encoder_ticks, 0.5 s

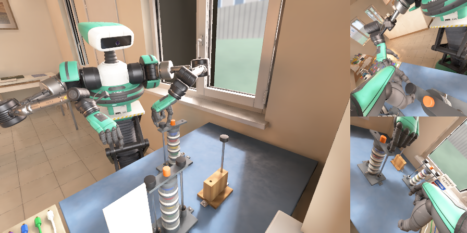R joints 74 53 -65 125 64 -70 29, 453 -74 215, 1 -1 -100, 76 64 1, 49, tips 15 3 124, 15 90 125, 6 44 75, -10 40 66, -22 39 59. L joints 105 53 -93 97 129 -76 -67, 453 135 254, 0 -1 -100, 29 96 0, 14, tips 14 -27 124, 16 -67 125, 6 -45 63, -10 -43 56, -22 -42 51. Torso joints 246. Base. Camera 1095 -56 583, -85 33 -41, 38 92 -5
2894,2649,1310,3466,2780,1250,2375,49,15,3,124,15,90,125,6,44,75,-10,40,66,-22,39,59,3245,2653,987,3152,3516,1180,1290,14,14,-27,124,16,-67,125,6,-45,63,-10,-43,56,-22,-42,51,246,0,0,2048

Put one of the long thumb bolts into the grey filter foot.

2894,2647,1309,3464,2780,1249,2374,49,15,3,124,15,90,125,6,44,75,-10,40,65,-21,39,59,3240,2398,967,2924,3499,769,651,0,17,-48,118,18,-47,118,6,-44,63,-10,-43,56,-21,-41,51,245,0,0,2048
